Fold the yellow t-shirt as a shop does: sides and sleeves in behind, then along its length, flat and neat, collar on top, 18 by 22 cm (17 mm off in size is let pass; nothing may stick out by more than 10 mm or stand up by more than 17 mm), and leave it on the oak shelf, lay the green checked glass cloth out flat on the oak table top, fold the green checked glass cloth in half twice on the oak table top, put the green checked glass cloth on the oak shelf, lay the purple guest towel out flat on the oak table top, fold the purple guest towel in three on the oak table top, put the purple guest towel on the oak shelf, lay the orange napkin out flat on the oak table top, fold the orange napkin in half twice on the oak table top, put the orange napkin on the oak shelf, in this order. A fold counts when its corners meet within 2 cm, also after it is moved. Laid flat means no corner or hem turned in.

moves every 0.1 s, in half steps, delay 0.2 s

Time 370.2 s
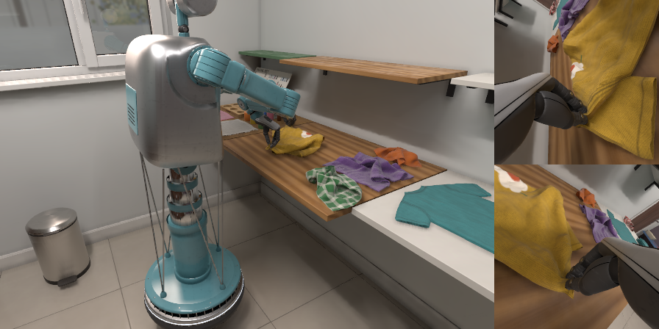C524 R522623578500600500594500466000t515538625i521550626m504550625e529564523 L551623653521595523426500567000t515460625i522448626m507449626e457565642

R519470479500484504500e537452475 L474470485497480505500
R526460474500480504500e543442465 L468460480494474506500
R528456470500476504500e544432458 L464456478493470508500
R530454467501476503500e543420457 L462456478493468508500
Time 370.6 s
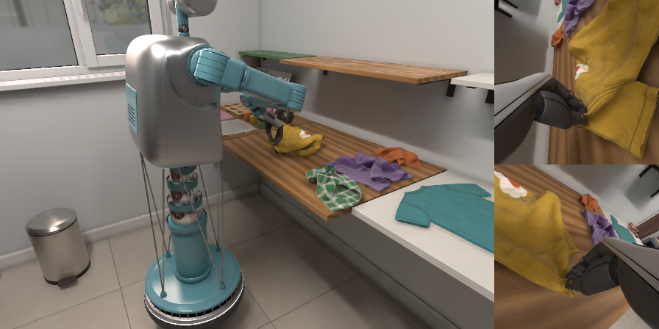C524 R525618574498600500597502475000t515538625i521550626m504550625e534558519 L546618650515596523418499558000t515460625i522448626m507449626e451566646

R529454466500476504500e535426451 L462454478493468508500
R528454467500474504500e528442442 L462454478492468507500
R528454467500474504500 L464454478492468507500
R529454468500476504500 L464456478493468508500
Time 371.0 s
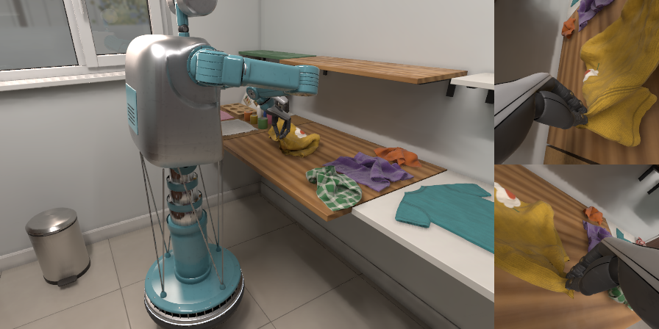C524 R531608567495600500600505493000t515539625i521550626m504550625e543543510 L538608646505598521407497537000t515460625i522448626m507449626e443565652

R527454469500476504500 L463454479493470508500
R519454470499478506500 L462452478492472509500
R514452471499480506500 L460452477492474509500
R505452475498484508500 L460452477494476510500
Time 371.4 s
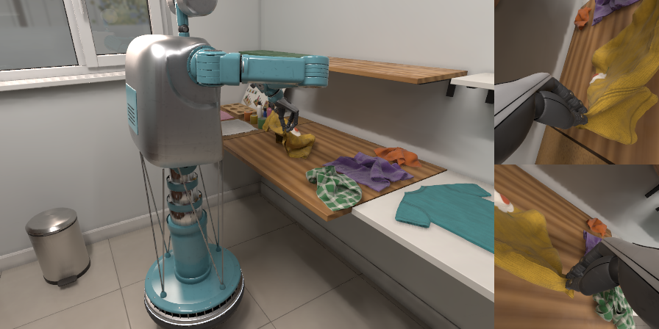C524 R536598560492600499599508512000t515539625i521550626m504550625e547534495 L529598641496599516401493516000t515460625i522448626m506449626e439563655

R497452477498486508500e499464461 L460452477494478510500
R491452479497486510500 L461452476493480508500
R489452478495488509500 L461452476493480508500e502478508
R489452478495488509500 L461450476492480509500
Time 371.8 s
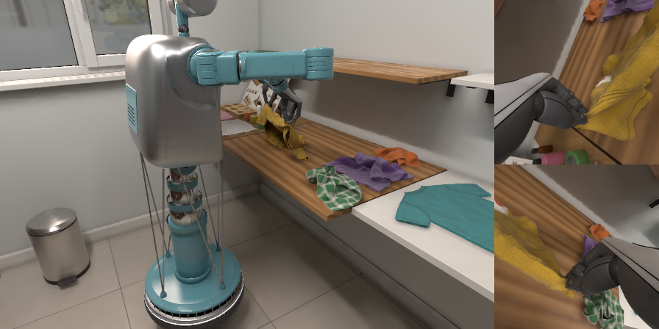C524 R537588555487599497596513523000t515539625i521550626m504550625e547527485 L520588636487599510401487499000t515460625i522448626m506449626e439561656

R489452478497488510500 L458452476492480509500
R489452478497488510500t506540478 L458452476494482510500e509476508
R489450478497488510500 L460452477494482510500i496526486e508460514
R489450480497488510500 L460450477492480509500e504446518
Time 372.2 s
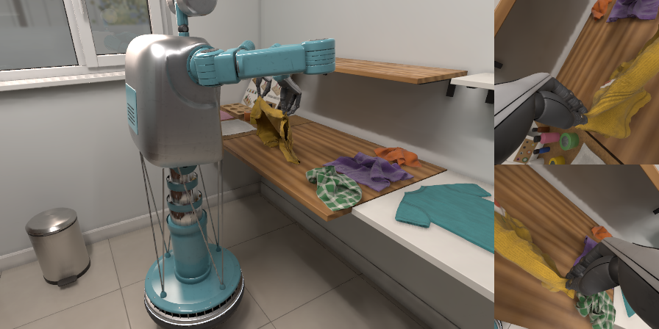C524 R534577550481598493593520531000t515539625i521550626m504550625e546521478 L511577630481598503403481485000t515460625i522448626m506449626e439557658

R489452480495488509500 L460450477492480509500e499438518
R489452478495488509500 L460450477492480509500e498436515
R489452478497488510500 L458452476492482509500e498436512
R489454478497488510500 L459454475494482510500e499438511
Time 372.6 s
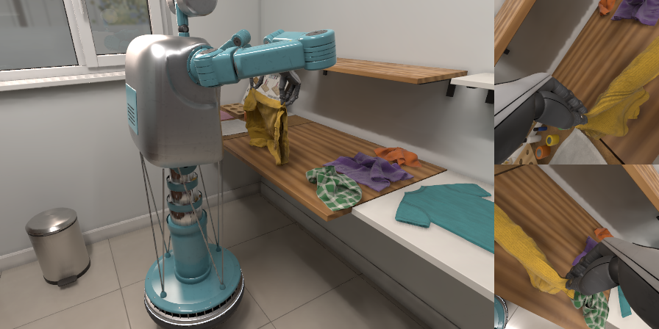C524 R531566545476596488588527539000t515539625i521550625m504550625e544516472 L502567625474597495407474473000t515460625i522448626m506448626e440546661

R487454479497490510500 L458454476494482510500e495436509
R480458479495492509500 L455458474494486510500e488438509
R473464478494494510500 L451464472494492510500e482440508
R467470477494498510500 L449470469494496510500e482442504
